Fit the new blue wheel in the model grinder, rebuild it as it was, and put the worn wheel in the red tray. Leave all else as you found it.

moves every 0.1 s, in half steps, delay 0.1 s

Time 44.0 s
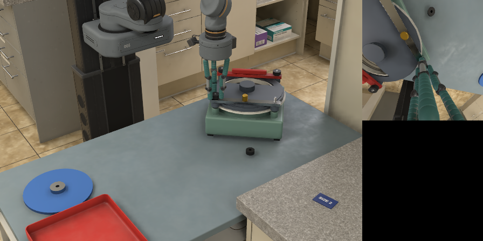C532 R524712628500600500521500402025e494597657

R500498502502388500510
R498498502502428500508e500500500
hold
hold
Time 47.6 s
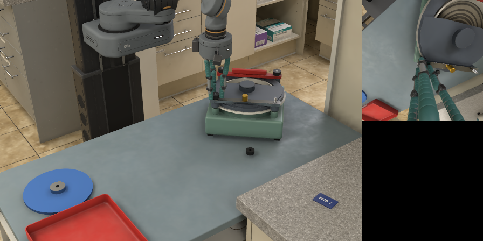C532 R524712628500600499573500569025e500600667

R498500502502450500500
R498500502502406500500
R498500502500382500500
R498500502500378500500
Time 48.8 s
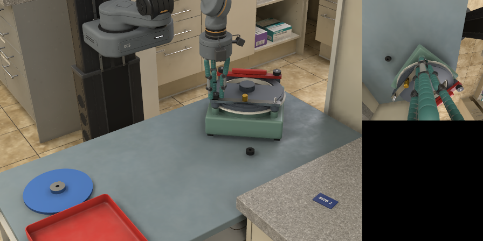C532 R524711628500600499403500523025e498597662

R500500500502378500500
R500500500500378500500
R500500500500380500500
R500500500502380502500
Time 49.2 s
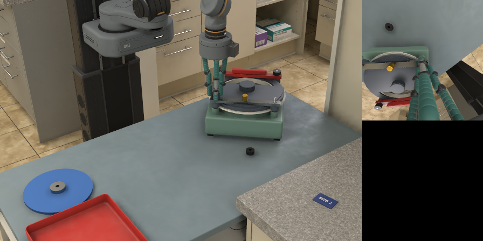C532 R524711628500600499429500430025e496597660

R500500500502380502500
R500500500502380500500
R500500500500378500500
R500500500500378500500e497500496
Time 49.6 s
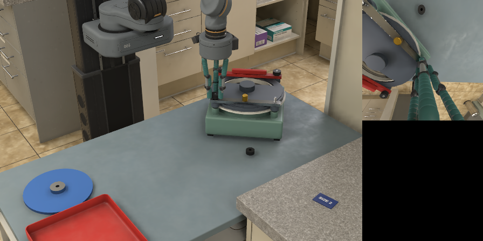C532 R524711628500600500499500400025e494596658

R500500500502380500500
R500500500500388500510
R500500500500428500508
hold
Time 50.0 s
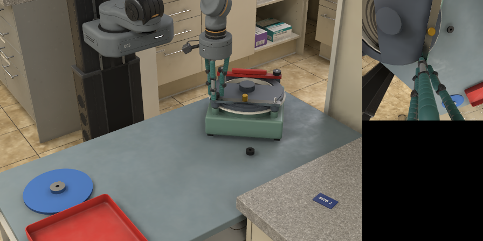C532 R524711628500600499576499435026e493596657

hold
R500500500500508500500
R500500500500550500500
R500500500500596500500
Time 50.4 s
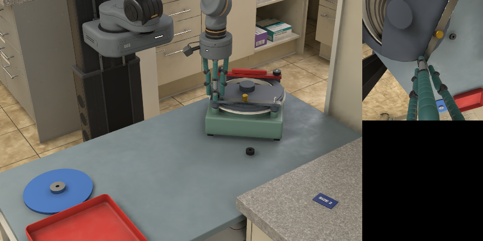C532 R524711628500600499582500443034e493596657

R500500500500616500500
R500500500500620500500
R500500500500622500500
R500500500500620500500
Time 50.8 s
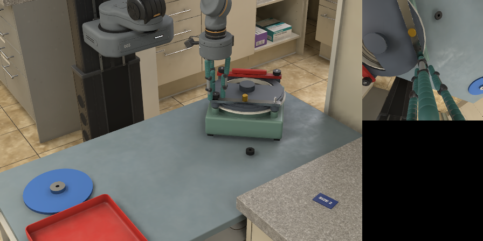C532 R524711628500600500518500402034e494596658

R500500502500620502500
R500500502500620502500
R500500500498620500500
R500500500498622500500
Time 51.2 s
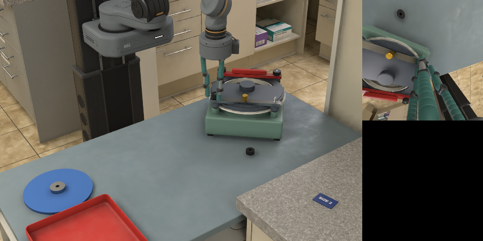C532 R524711628500600501434500425034e496597660

R500500500498622500500
R500500500498620502500
R500500500500620500500
R500500500500620500500
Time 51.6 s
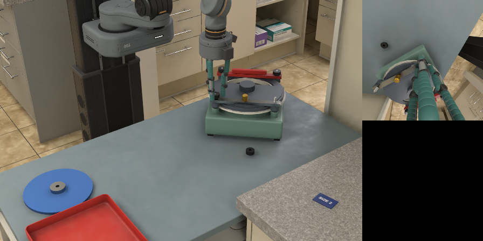C532 R524711628500600500401500516034e498597662

R500500498498620500500
R500500500498620502500
R500500500500620502500
R500500500500620500500
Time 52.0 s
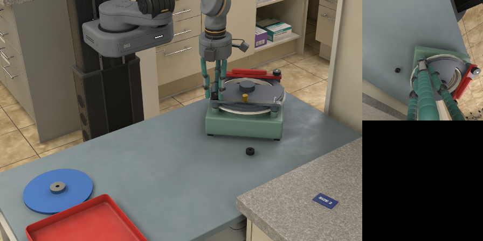C532 R524711628500600500441500581034e499598664

R500500500498622500500
R500500502498622502500
R502500500498620502500
R502500500498612500488
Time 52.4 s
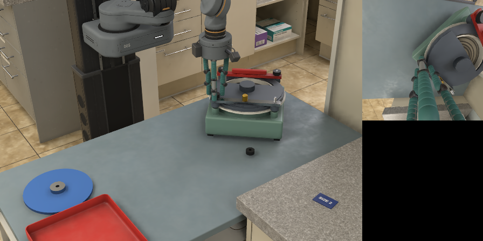C532 R524711628500600500538500593034e500600666

R500500500500570500500
R500500500500526500500
hold
R500500502
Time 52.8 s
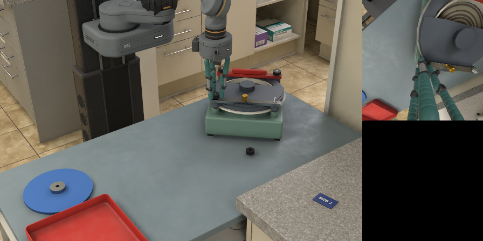C532 R524711628500600500573500568026e500600667

hold
R500500502500500500495
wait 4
R500500502500450500500
R500500502500400500500
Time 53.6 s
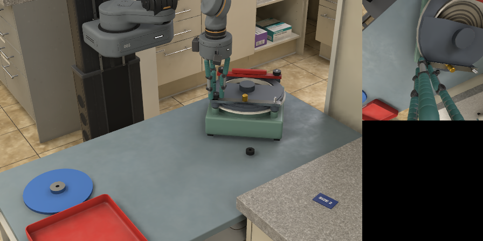C532 R524711628500600500573500569025e500600667

R500498502502380500500
R500498502502378500500
R500498502502378500500
R498498502502378500500
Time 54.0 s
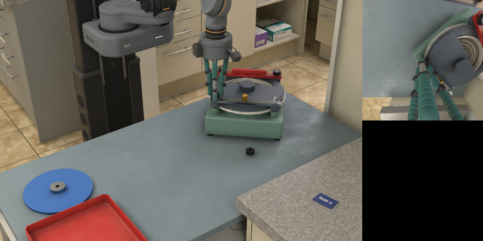C532 R524711628500600500501500600025e500599665

R498498502502380500500
R498498502502380500500
R498496502502378500500
R498496502502378500500e497498496
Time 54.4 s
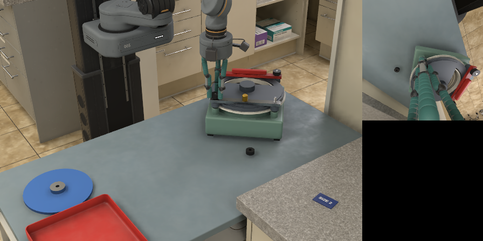C532 R524711628500600499416500554025e498597663

R498496500502380500500
R498496500500380500500
R498496500502380500500
R498496500502380500500
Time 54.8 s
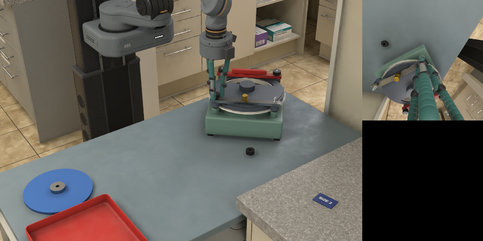C532 R524711628500600499405500468025e497597662

R498496500500378500500
R498494500500378500500
R498494500502380500500
R498494500500380500500
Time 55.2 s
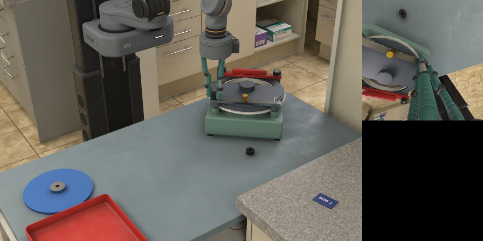C532 R524711628500600500466500406025e495596659

R500494500500378500500
R500494498500378500500
R500494498500380500500
R500494500500380500500
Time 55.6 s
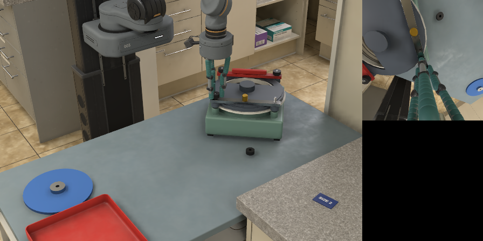C532 R524711628500600500553500415025e493596657

R500492500502380500500
R500498500502388500500
R500502500502428500500
hold
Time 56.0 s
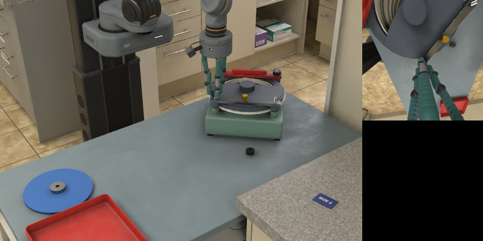C532 R524710628500600500598500481025e491596656

R498500500500496500500
hold
R500498500
R500492500
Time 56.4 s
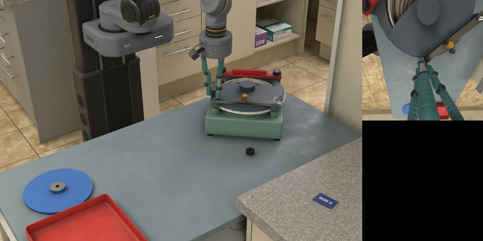C532 R524710628500600500599500486025e491596656

R500484500
R500482500
R496480501500506500500
R477476507500540500500
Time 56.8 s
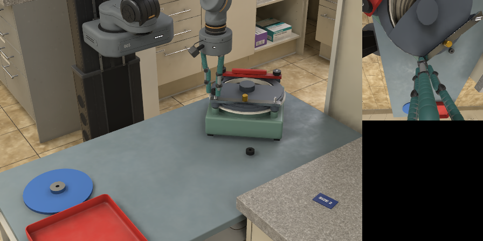C532 R523707628500600500599500486025e489595657

R452472514500574500500
R427480521500590500500
R413500524500594502500
R424536520500594502500
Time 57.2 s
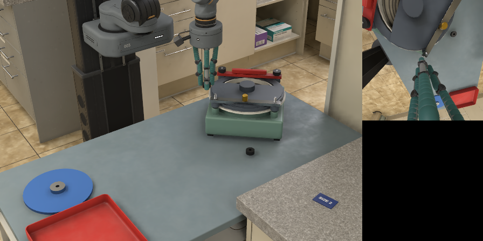C532 R512703631501600499578499437025e479590664

R446568515500592502500
R471588510500594502500
R487594505500594502500
R493596504500594502500
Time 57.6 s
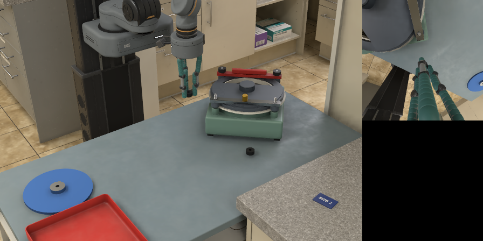C532 R502715634500600500527500404025e482592659

R492594502498594500500
R494584501498594500500e547560449
R496572503498588498500
R498552502498566500500
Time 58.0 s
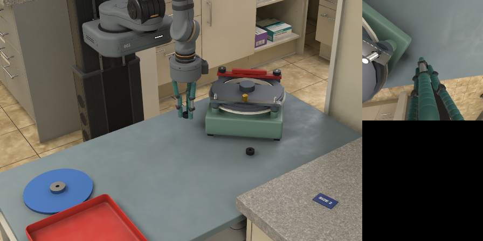C532 R500735634500600501459500409025e494604645

R500534500498540500500
R500522498500518500500
R500514500
R500506500
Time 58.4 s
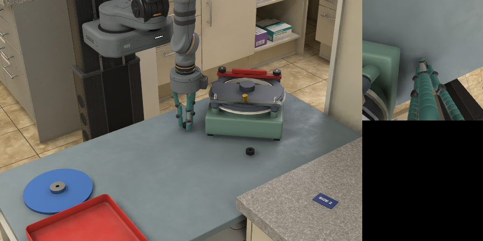C532 R500744634500600500430500428025e498612639

Re493504524
R500502500500500500500
Re493504524
Re493504524
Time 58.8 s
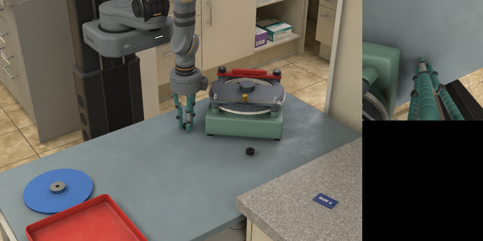C532 R500745634500600500430500428025e498612639

hold
hold
R500502500500500500511
hold
hold
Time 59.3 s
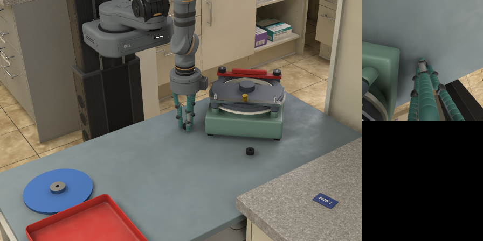C532 R500745634500600500430500429030e498613639

hold
hold
hold
R502476500500536500500
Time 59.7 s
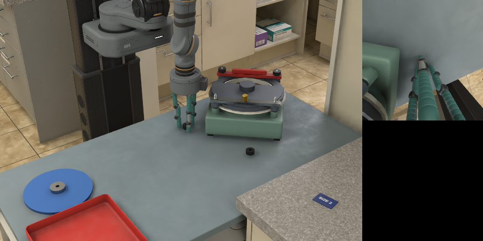C532 R500745634500600500430500429037e498613639

R502450500500574500500e480458549
R500422502500588500500e470440580
R501404504500588500497e466432591
R502396502500590502500
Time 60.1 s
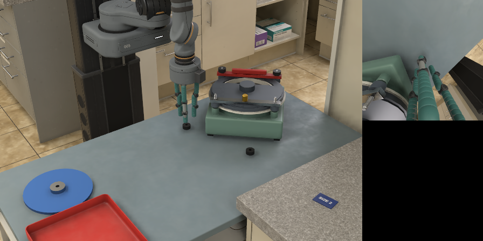C532 R500732635501600500404500472036e494605649

R503396504500590502500
R512400516500588502500
R525410534500588502500
R544434554500588502500
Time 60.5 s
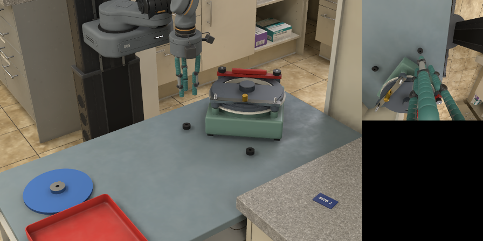C532 R502710637500600499407501537033e487592669

R560460571502588502500
R566480582502590502500
R567488586500590500500
R567490586498590500500
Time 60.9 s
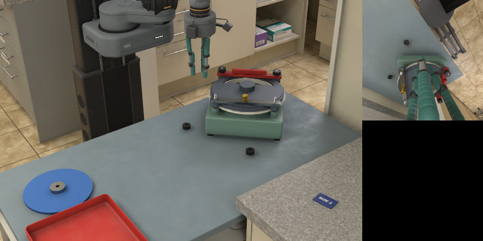C532 R516702655500600500457500590033e490589691

R567492584500588500500
R561502577500588500500
R552510565500586500500
R536516544502564500500
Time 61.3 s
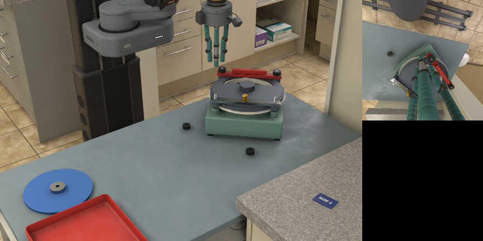C532 R529702672499600499520501598034e496590702

R519520525502540500500
R508514509500518498500
R502506502
hold
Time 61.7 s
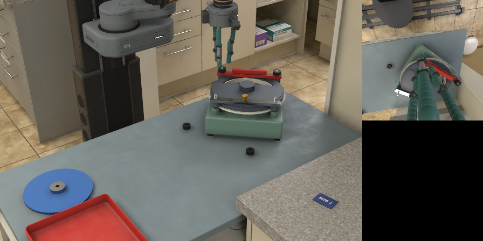C532 R532705675500600500538500593033e498591703

hold
hold
hold
hold
R500512500
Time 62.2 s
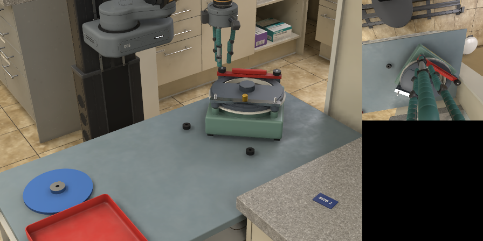C532 R532705675500600500537500593033e498591703

R502526500
R502532500
R500530500
R498520500
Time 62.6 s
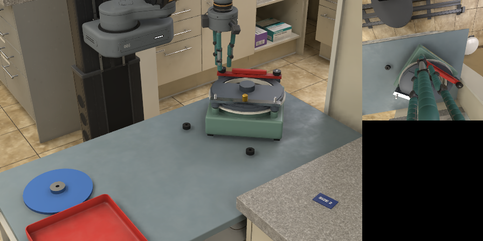C532 R532710675500600500537500593033e502593700

R500510500
hold
hold
R500500500500500500485
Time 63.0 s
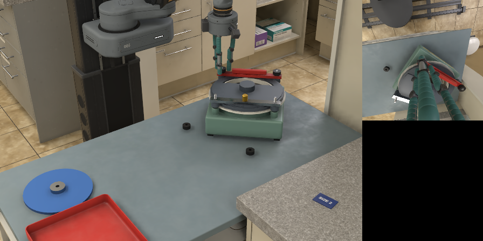C532 R532712675500600500537500593033e503594699

hold
hold
hold
R500500500
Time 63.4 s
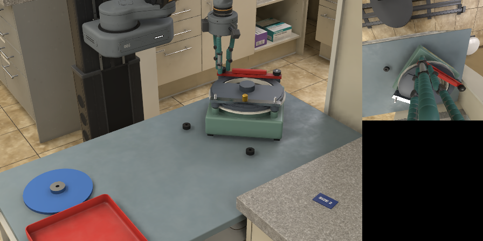C532 R532712675500600500537500593026e503594699

hold
hold
hold
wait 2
R500500500500450500500
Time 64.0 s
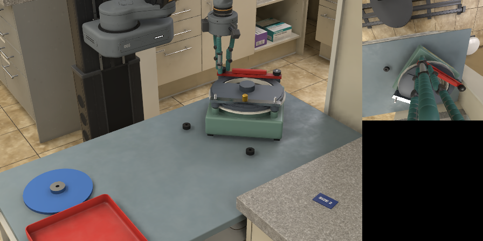C532 R532712675500600500537500593025e503594699

R500500502502400500500
R500500502502380500500
R500500502502380500500
R500500502502380500500
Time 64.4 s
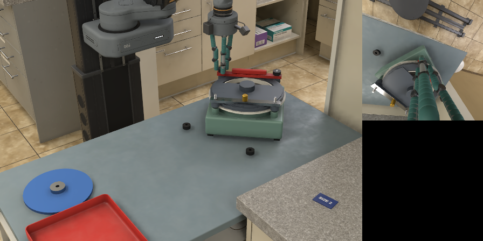C532 R532712675500600500469500595025e502593697

R500500502502380500500
R500500502502380500500
R500498502502380500500
R500498502502380500500
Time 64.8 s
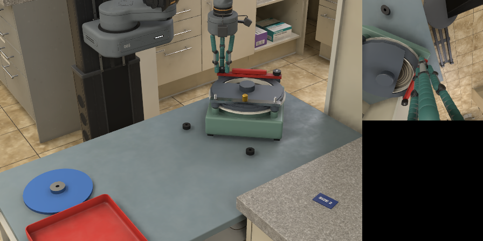C532 R532712675500600499407500536025e502592695

R498498502502380500500
R498498502502380500500
R498498502502378502500
R498498502502378502500
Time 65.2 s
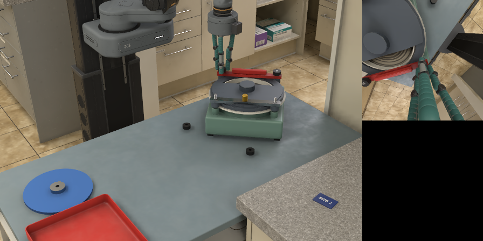C532 R532712675500600499409500460025e501591693

R498498502502380502500
R498498502502380502500
R498498502502380502500
R498498500502380502500
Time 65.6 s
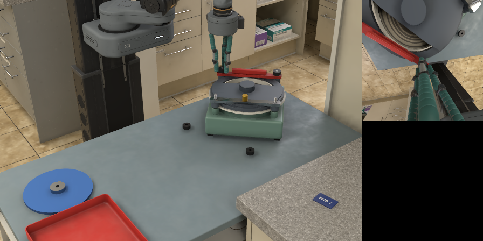C532 R532712675501600499486499401025e500591689

R498498500502380502500
R498498500500378502500
R498498500500378502500
R498498500500380502500
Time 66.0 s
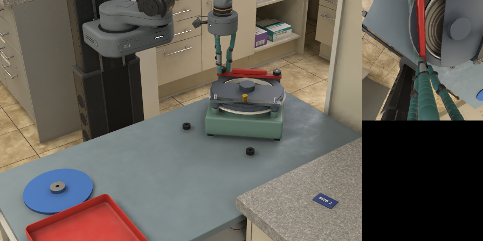C532 R532712675501600500560499420025e499591687

R498498500500388502510
R498498500500430502508
R498500498500474500500
R502500500
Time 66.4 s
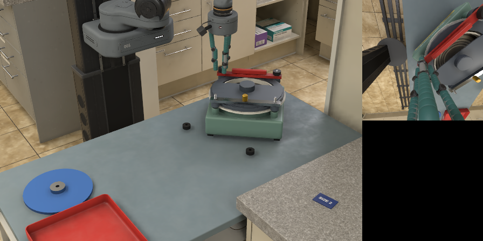C532 R532712675500600500598500482031e498591684

R502500500500508500500e504500507
R500500500500550500500e507500513
R500500500500596500500
R500500500498618500500
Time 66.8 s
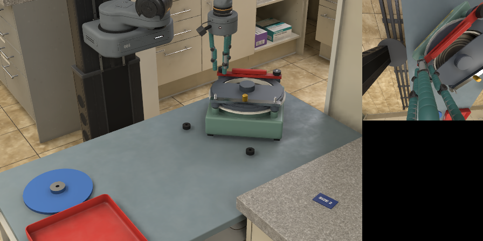C532 R532712675500600500595500470033e498591685

R500500500498620502500
R500500500500620502500
R500500500500620500500
R500500500498620500500
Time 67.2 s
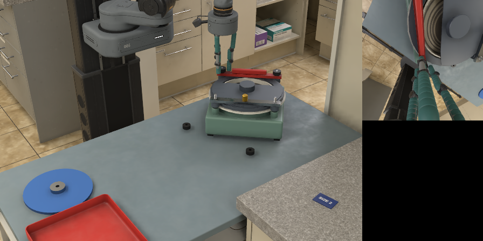C532 R532712675500600501537501407033e500591688

R500500500498620500500
R500500502498622500500
R500500500498622500500
R500500500498620500500
